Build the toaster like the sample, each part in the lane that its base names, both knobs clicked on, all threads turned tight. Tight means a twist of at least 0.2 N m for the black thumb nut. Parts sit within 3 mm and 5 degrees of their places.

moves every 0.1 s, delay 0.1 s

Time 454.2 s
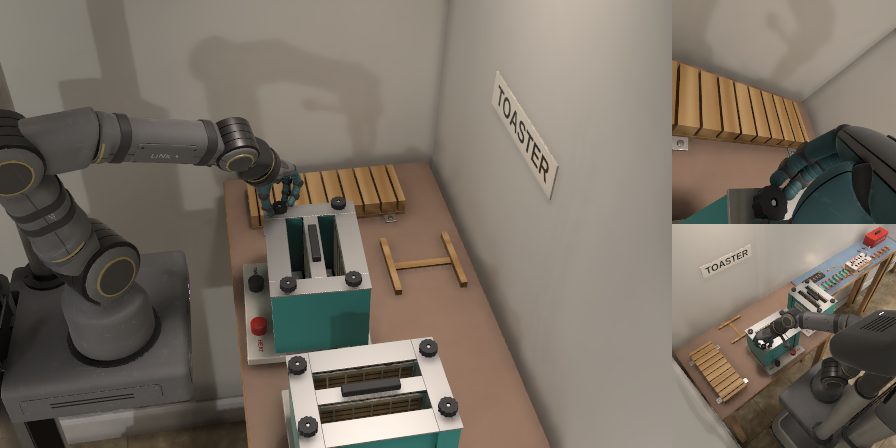C541 R479711506499600500540500592031t513518604i518562606m504561605e411641442

R501502499501433500500
R501501499501436500500i500499500
R502500501501454499500
R502499501501474499500
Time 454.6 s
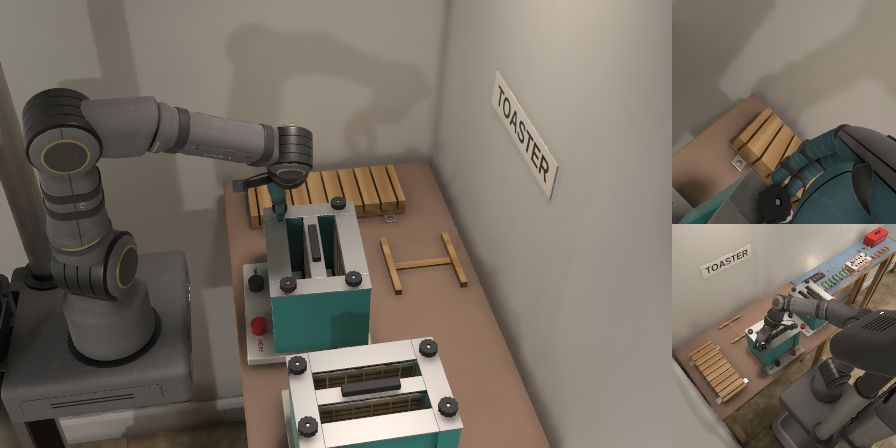C541 R479712505499600500465500594033t513517604i518563605m504562605e423639462

hold
R500500498500498500500
hold
hold
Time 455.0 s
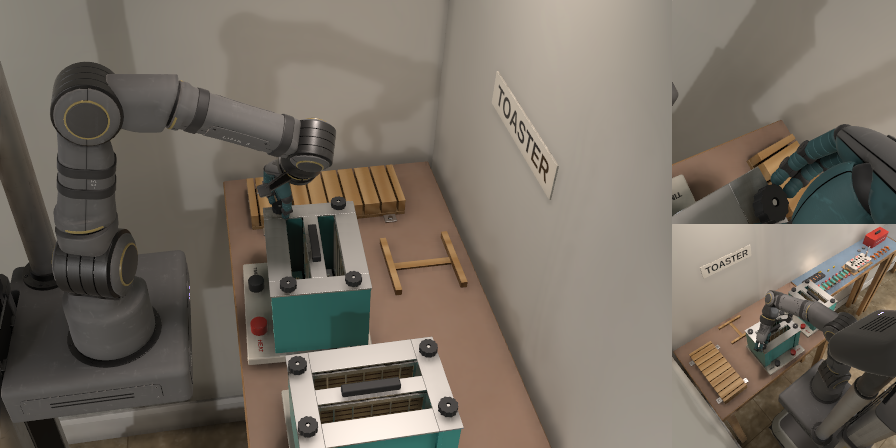C541 R480712506500600501452499588033t513517604i518562606m504562605e424639467

hold
R500500499500502500500t499504501i500494500m500496501
R500500499500503500500
R500500499499504500500t500504500i500494500m500495500
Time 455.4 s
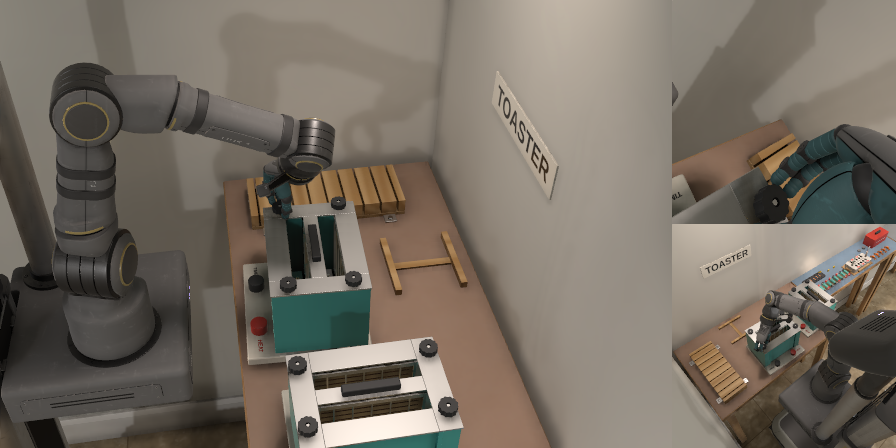C541 R480712506500600500453500588029t513518605i518559606m504560605e424639465

Rt500506500i500496500m500495500
R500500499500503500500t500504499i500497499m500499499
R500500499500505500500t501508498i499494498m500498499
R500499499500510500500t501513496i499490497m500496498
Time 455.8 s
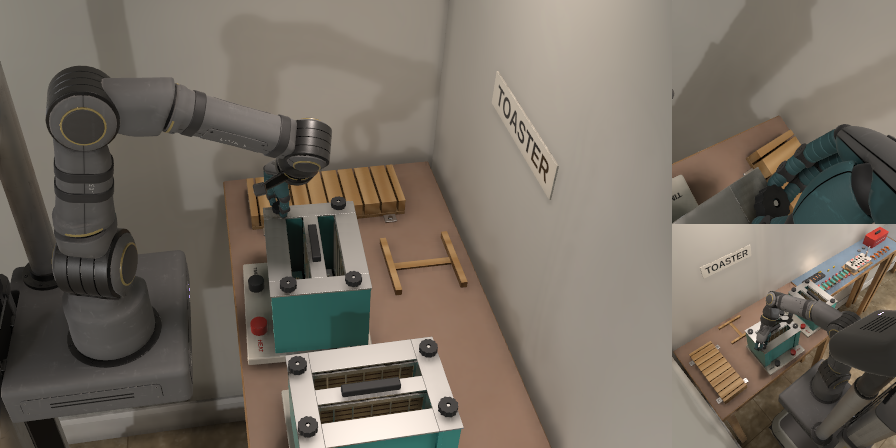C541 R479712506500600500456500590021t513523605i518556606m504556605e423639462

R501500499500518500500t501514495i499490497m500495498
R501500499500536500500t502515496i500489497m500494499
R501500499500555500500i500488497
R501499499500568500500m500495499
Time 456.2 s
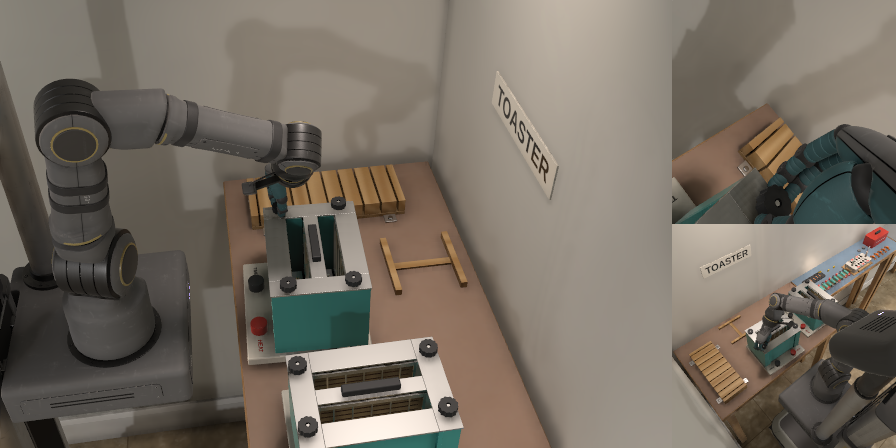C541 R479712506500600499482501598018t512525604i518555605m503555605e419640447

R501498499501570499500t502516495i499487496m500494498
R501499500501551499500
Rt502514495
Rt502514496i498488496
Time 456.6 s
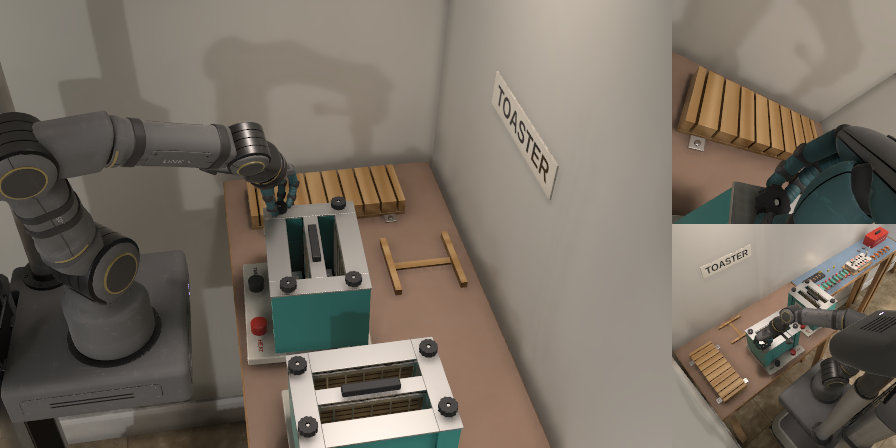C541 R479712506500600500550500586018t512525604i519555605m503555605e405642441

Rt502513496m501495498
Ri498489497
hold
hold
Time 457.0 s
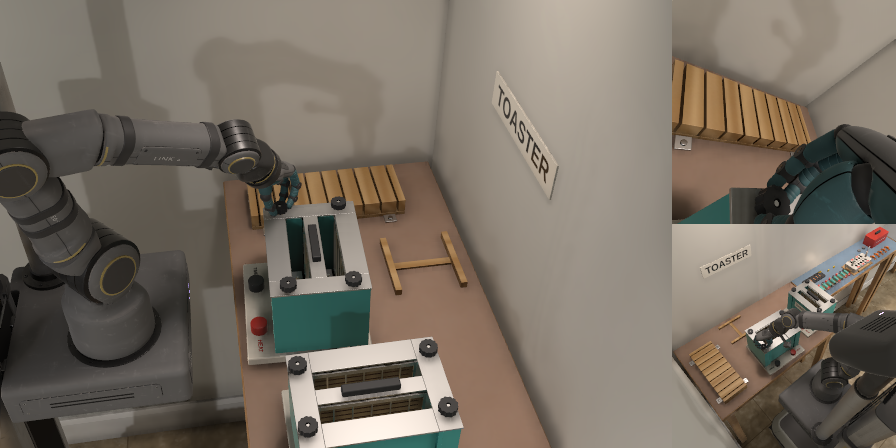C541 R479712506500600500554500584018t512524604i518555605m504555605e405642441

R501499498500504500500t503516495i499487496
R501499498500509500500t503523491i499483494m500492497
R501499498500518500500t503524490i499482493
R501500498500525500500
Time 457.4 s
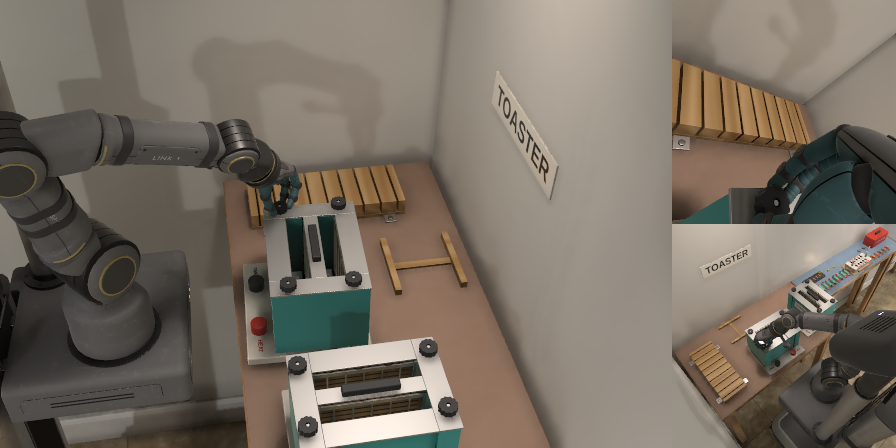C541 R479712506500600500558500581018t513525604i518555606m504555605e403642442

R501500498500531500500
R501499498500531500500
R502500498500523500500
hold
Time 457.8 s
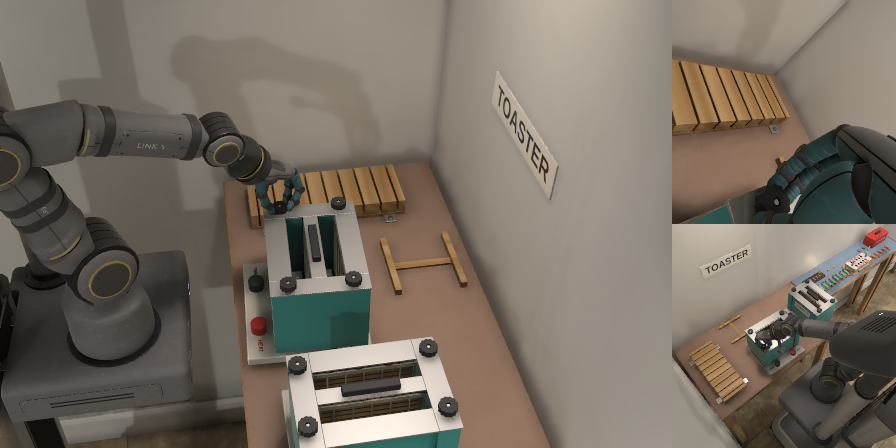C541 R479712506500600500582500558017t513525604i518555606m503555605e396642449

hold
hold
R501499498
hold
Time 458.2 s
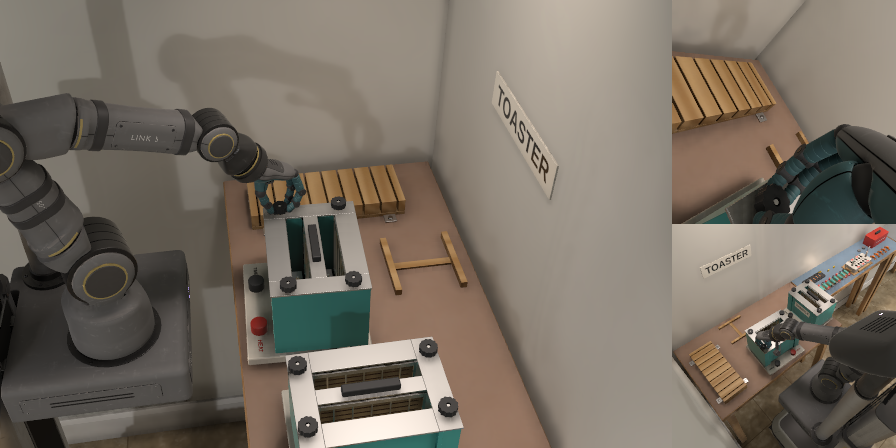C541 R479712506500600500585500552017t514525604i518555605m503554605e395642449

hold
R501499498500504501500
R501499498500509500500
R501499498500518500500
R501499498500525500500
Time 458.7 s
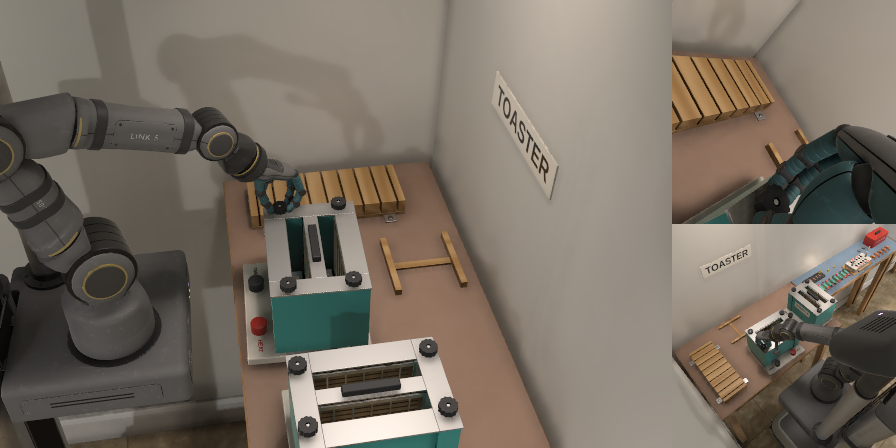C541 R479712506500600500588500547017t514525604i518555605m503554605e393643452

R501499498500530501500
R501499498500531501500
R501499498500523500500t501523491
hold
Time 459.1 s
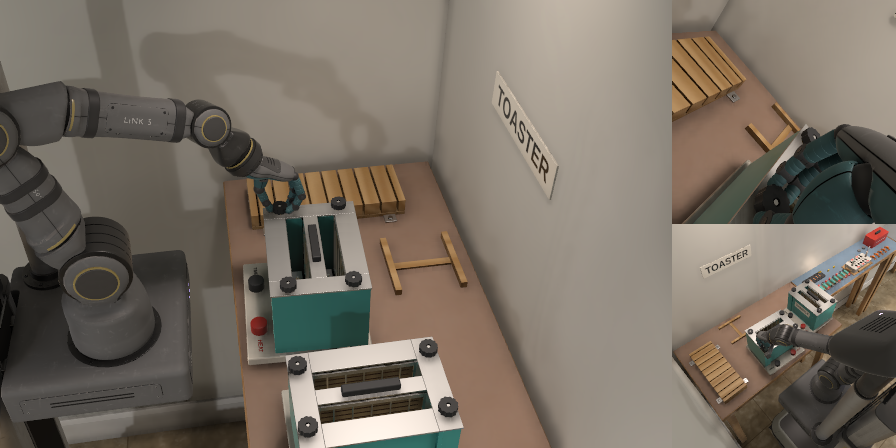C541 R479712506500600500599500516017t514525604i518555605m503554605e389643460

hold
hold
hold
R501499497499504501500
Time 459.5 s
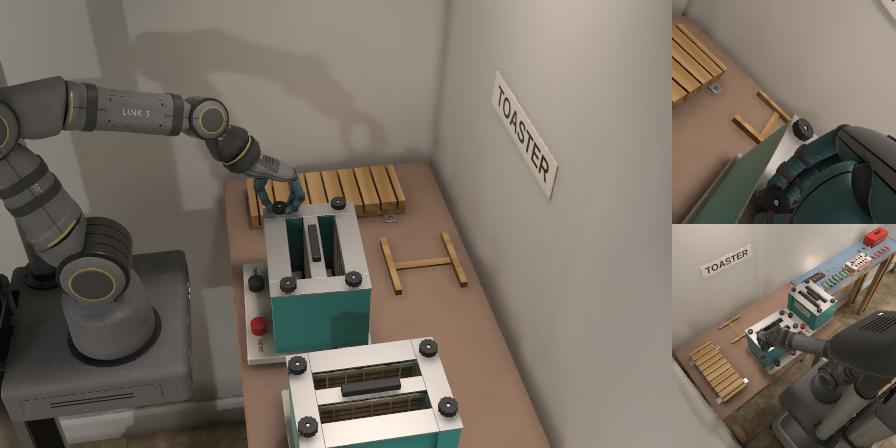C541 R479712506500600500600499510017t513525604i518555605m503554605e389644461

R501499497499509501500
R501499497500518501500
R500499497500526500500
R500499497500531500500
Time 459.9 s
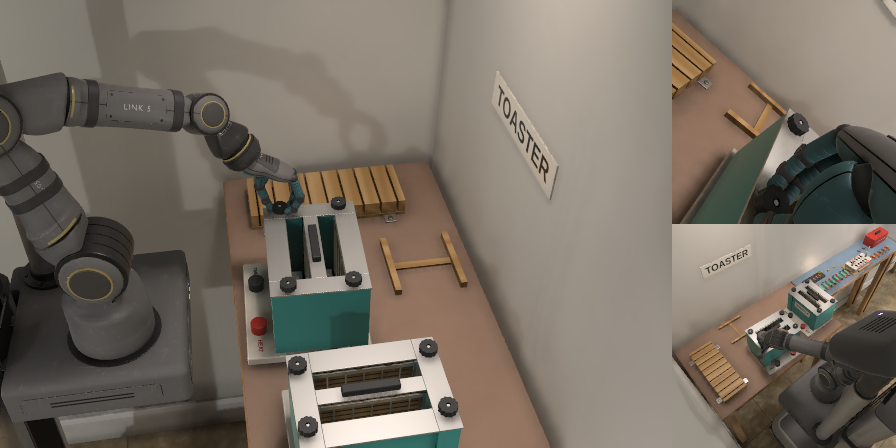C541 R479712506500600500600500493017t513525604i518555605m503554605e389644465

R500499497500531500500
R500499497500523500500
hold
hold
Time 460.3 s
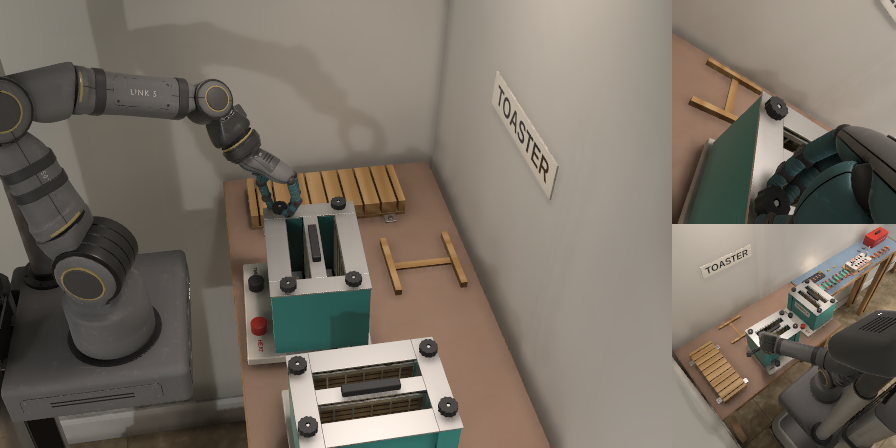C541 R479712506501600500594500466017t511525604i518555605m504555605e390644471

hold
hold
R500499496500504501500
R500499496500508501500
R499499496499512501500
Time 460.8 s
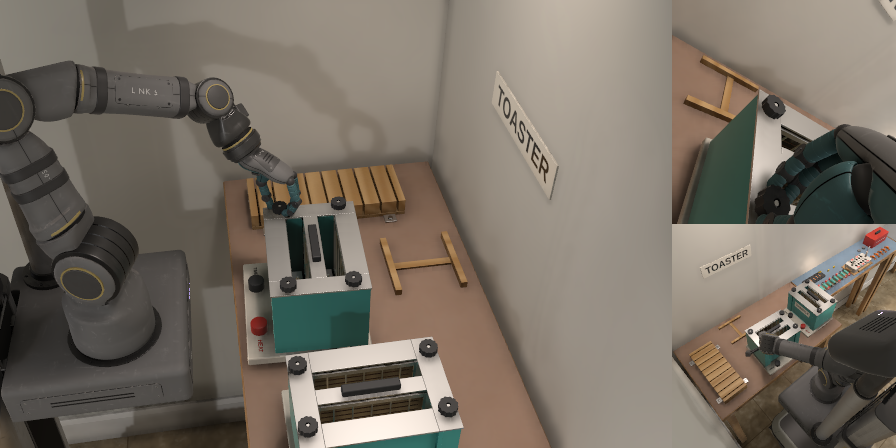C541 R479712506500600501593500464017t511525604i518555605m504555605e391644472

R499499496499512500500
R499499496499509500500t505523491m500492496
hold
hold
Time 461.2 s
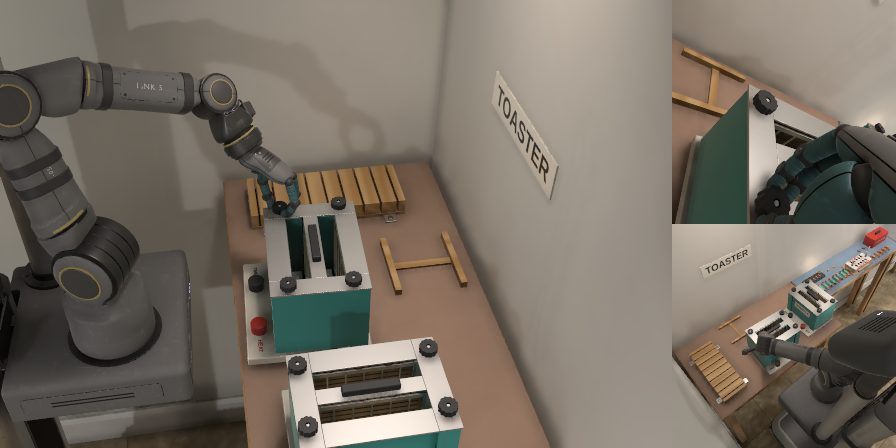C541 R479712506501600500589499453017t511525604i519555605m503555605e392644474

hold
R499499496500500501500t504518494i498486496m500494498
R499499496500498501500t501506499i499495499m500498500
R500499497500494501500t500499500i500501500m500501500
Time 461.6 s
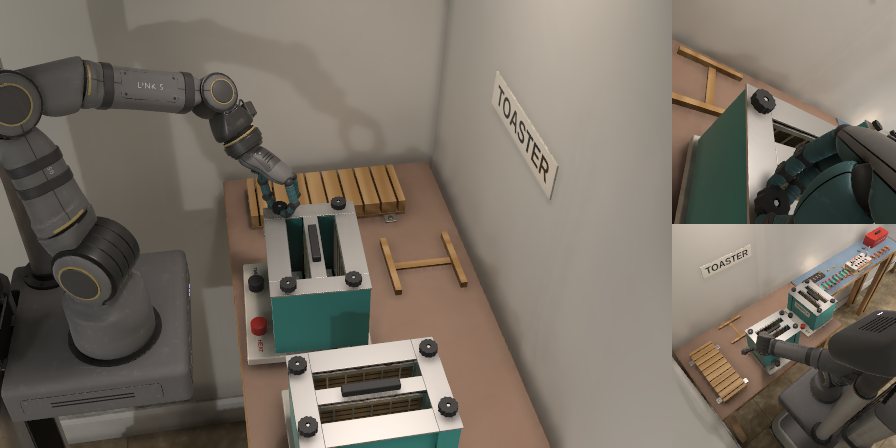C541 R479712506500600500588500453018t512525604i519555606m503554605e392644473

R500499497500490500500t500499500m500501500
R500500498500484500500t500499500i500502500m500502500
R501500499500480500500t499498500i500502500m500503500
R501500499500484500500t500494500i500505500m500506500
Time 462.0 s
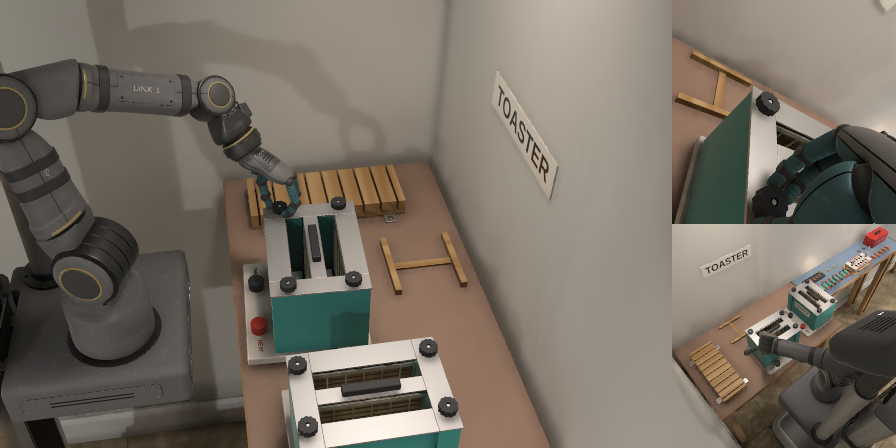C541 R479712506500600500594500465022t512522604i519558606m503556605e390644470

Rt500493500i499506500
R501500499500497500500t501496500i499504500
Ri499501499
hold
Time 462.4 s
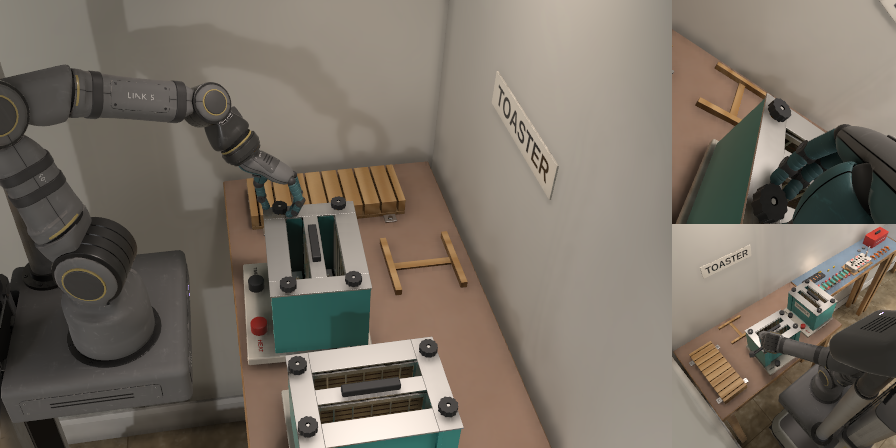C541 R479712506500600500597500476033t512516604i518563606m503561605e389644469

hold
R501500500500502501500t500506500i500494500m500495500
R501500501500503501500t500511500i500490500m500490500
R502500501500504501500t501507499i500497500m500498500
R501500500t500501500i500499500m500499500
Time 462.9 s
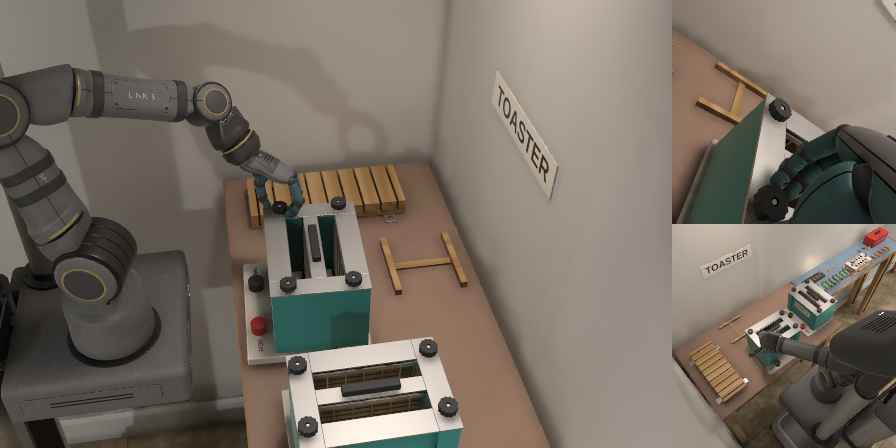C541 R479712506500600500597500474021t512522605i518557605m503556605e390644469

R501500499500504500500t501504499i500497499m500498499
R501500499500505500500t502514496i499490497m501494498
R501500499500510500500t503523492i499484495m501491497
R501500500500515500500t502518494i499488497m500494498
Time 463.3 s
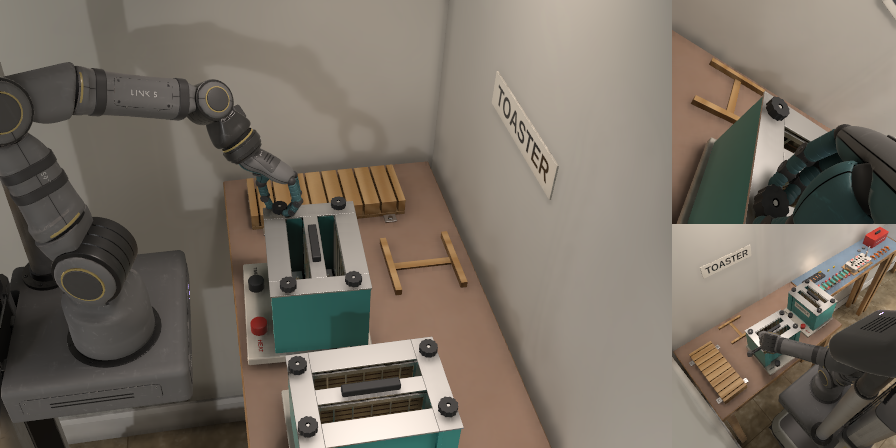C541 R479712506500600500595500469019t513524604i518556605m503554605e391644471

R501499499500519500500t502518494m500494498
R501499499500520500500
R501499499500520500500t504521493i499486496m501493498
R501500499500519501500t506523491i499485494m501492497
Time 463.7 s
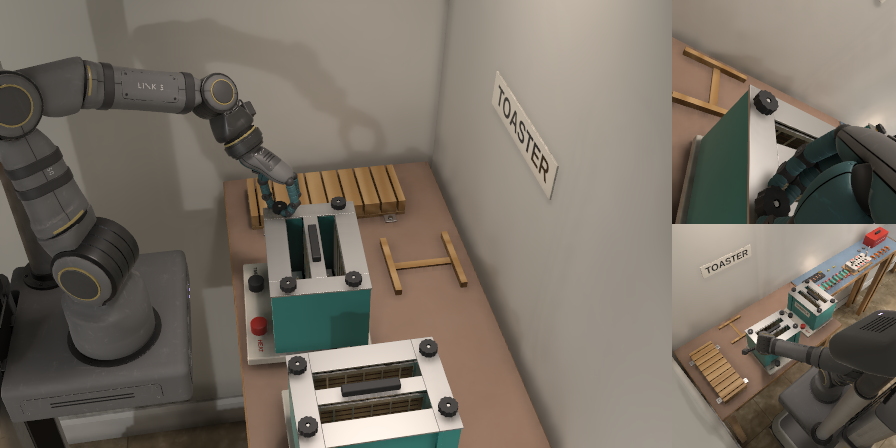C541 R480712506500600500587500450018t510524604i518555605m503554605e394643474

R500500498500514501500t507525490i499484494m500491496
R500500498t508525490
R500499498500503500500t509525490
hold
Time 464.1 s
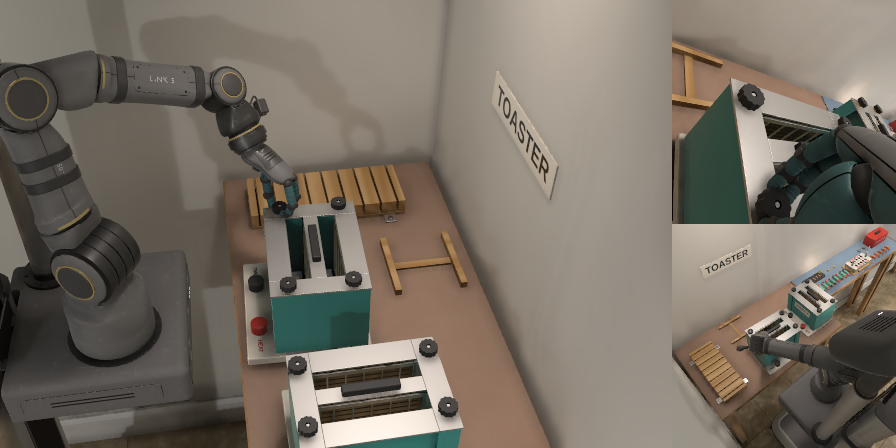C541 R480712506499600500578501438017t508525604i518554605m503554605e397642476

hold
R500499498500499500500t507519494i499489497m501493498
R500499498500497500500t502507498i500496499m500498499
R500499498500493500500t500499500i500501500m500501500
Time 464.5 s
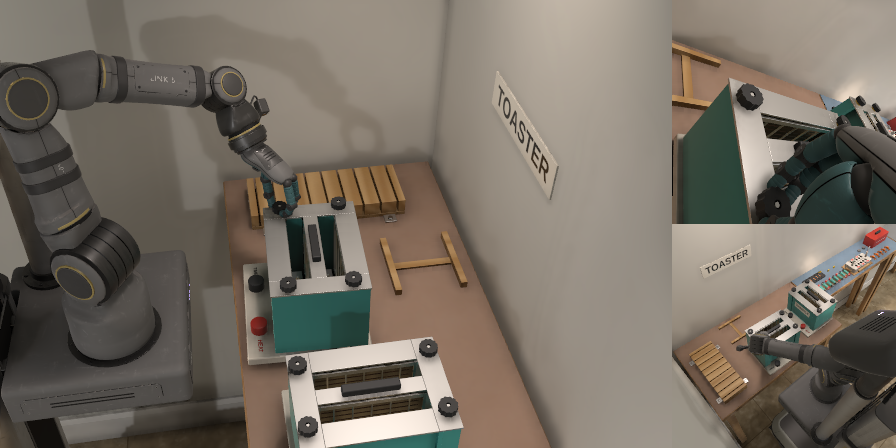C541 R480712506500600500579500438018t509524604i518554605m503555605e396643476

R500499498500488500500t500499500i500501500
R500500498500479501500t500498500i499502500m500502500
R500500499500471501500t500498500i500502500m500503500
R501500499500476500500t500494500i500506500m500506500
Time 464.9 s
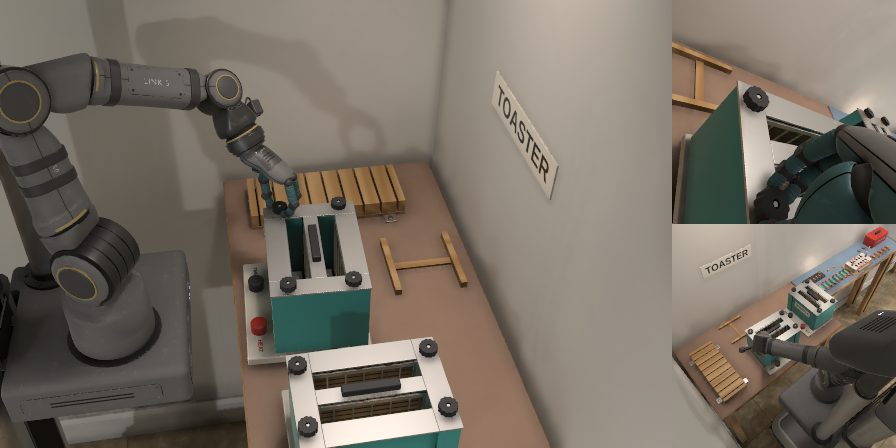C541 R479712506499600500588501452022t509522604i518557605m503556605e393643473

Rt502494500i499507500
R501500499500495500500t503496500i499504500
Rt503498500
hold
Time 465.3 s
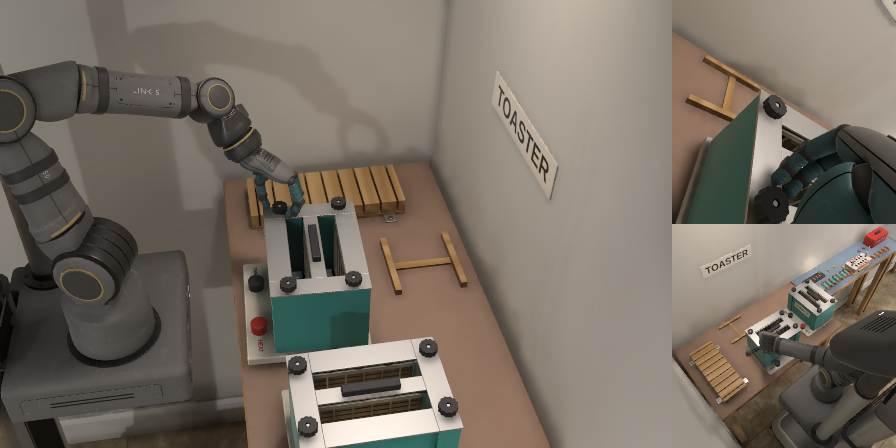C541 R479712506499600500595500468033t511516604i518563605m503562605e391643470

hold
R501499500501502499500t501506500i500495500m500495500
R501499500501503499500t501511500i500489500m500490500
R501499500501504499500t501506500i500496500m501498500
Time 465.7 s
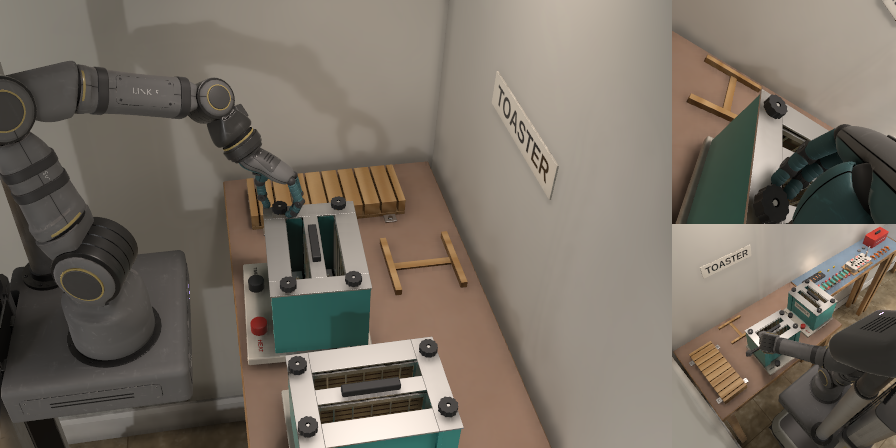C541 R479712506500600500594500466025t512521604i518558605m503558605e391643471

R501500499500503500500t500499500i500499500m500499500
R501500499500504500500t500503499i500496499m500498499
R501500499500505500500t501513496i500489497m500494498
R501500499500510500500t503523492i499483494m501491497
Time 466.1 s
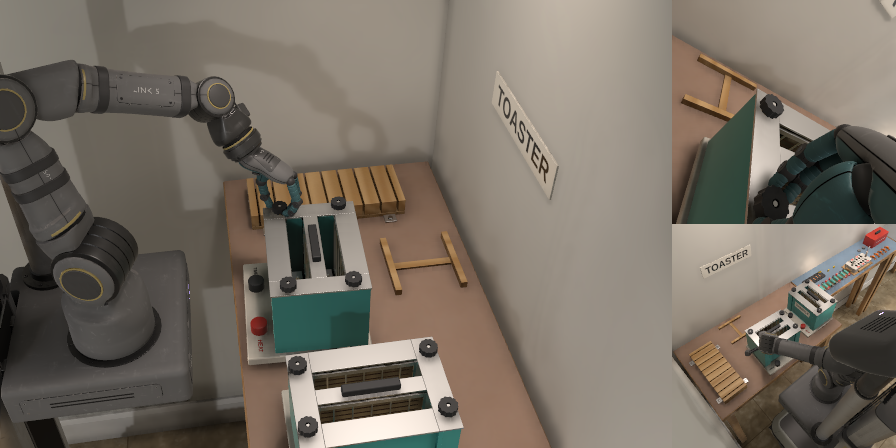C541 R479712506500600500593500462020t512523604i518555605m503555605e391643471

R501500499500515500500t503525490i499482493m501491497
R501500499500522501500t503524491
R501499499500525501500i499483494
R501499499500519500500
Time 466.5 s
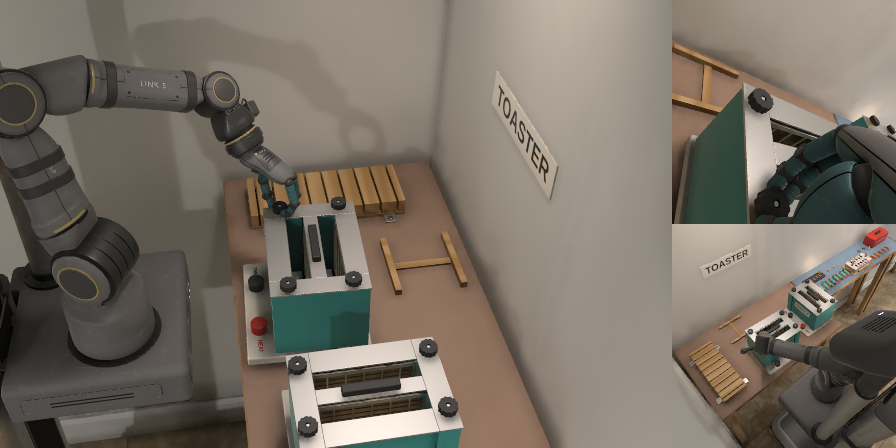C541 R480712506500600500582500443017t510524603i518554605m504554605e395643475

Rt506524491
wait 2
Rt509524491
hold
Rt505513497i499492498m500496499
R500500498500498501500t499500500i500499500m500499500
R500500498500495501500t500499500i500501500m500501500
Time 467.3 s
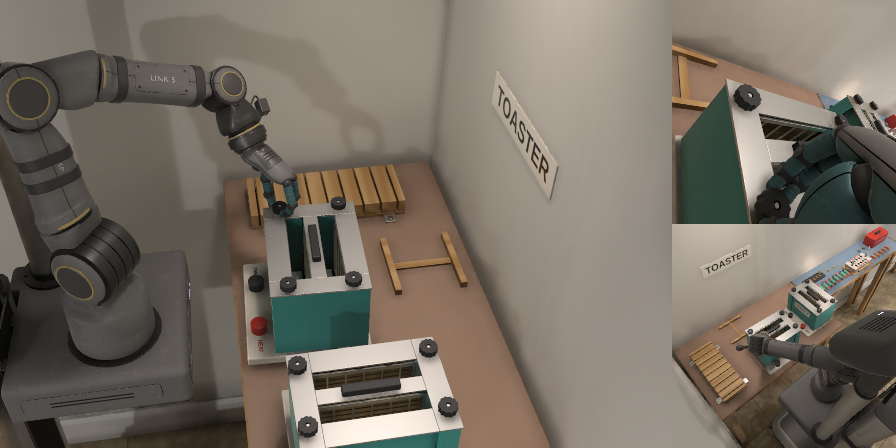C541 R480712506501600500577500436018t509524604i519554605m504555605e397642476

R500500498500492500500t500499500i500501500m500502500
R500500499500484500500t501499500i500502500m500502500
R500500499501473500500t500498500i500503500m500503500
R501500498500471500500t502494500i499507500m500505500
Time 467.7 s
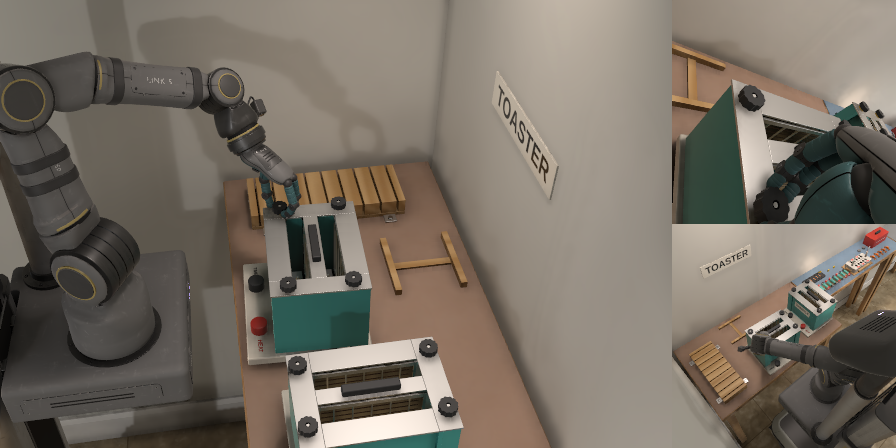C541 R480712506500600500584500446023t508521604i519556605m504557605e394643474

R501499498500480500500t503495500
R501500499500491500500i499504500
R501500500t502499501
Rt502500501
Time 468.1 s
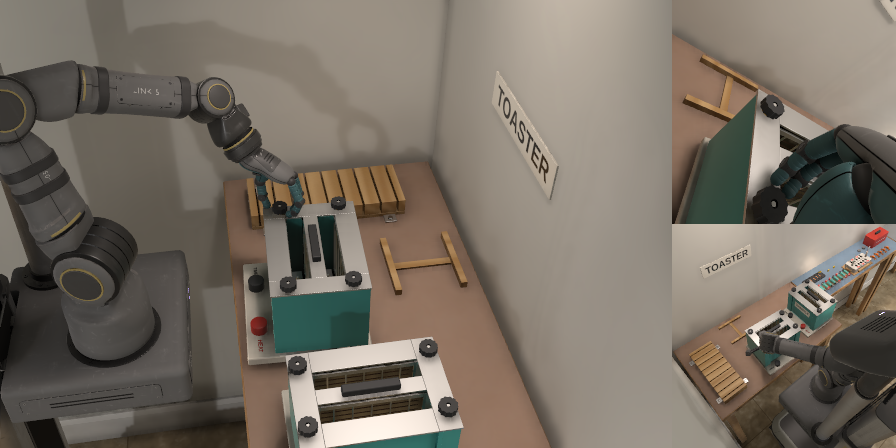C541 R480712506500600500594500466033t511516604i518562605m504561605e391643470

Rm499501500
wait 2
R501500499500502500500t500506500i500494500m500494500
R500500499500503500500i500490500m500489500
R500500499500503500500t500506500i500495500m500495500
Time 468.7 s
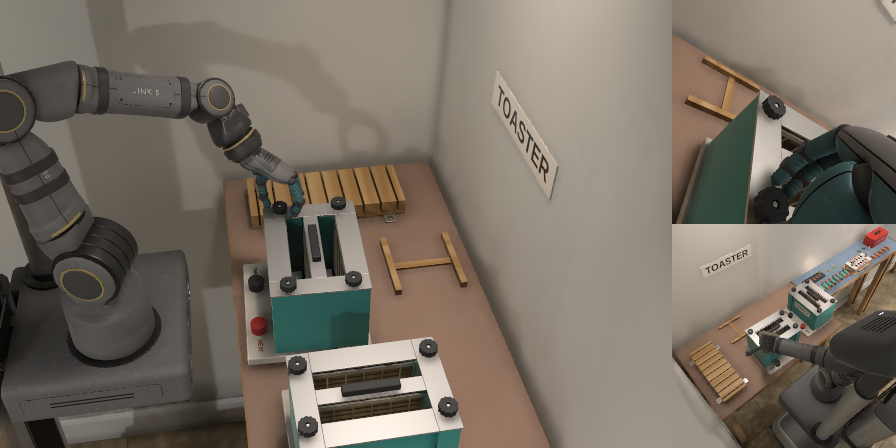C541 R480712506500600500594500466028t513519605i518559605m503559605e391643471

R500500500500503500500t500506500i500494500m500494500
R501500500500504500500t500504499i500496499m500498499
R501500499500505500500t501514496i499489497m501494498
R501500499500510500500t502523491i499483494m501492496
